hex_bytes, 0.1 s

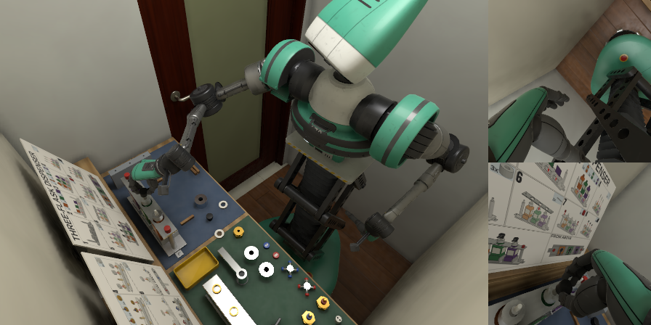R -324 794 572, -23 97 5, -96 -23 13, 18, tips 16 30 124, 24 64 125, 5 62 125, -10 43 56, -22 42 51. L 419 1012 574, -25 56 79, -63 -71 31, 96, tips 15 12 123, 21 -106 124, 4 -106 125, -13 -107 122, -28 -104 102. Base. Camera 1846, 0 76 66, 100 0 0

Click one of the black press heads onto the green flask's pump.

7F281B812800800800F5E800800800800800800800800800800800800800800800800800800800800800000800800800800800800800800800800800800800800800800800800
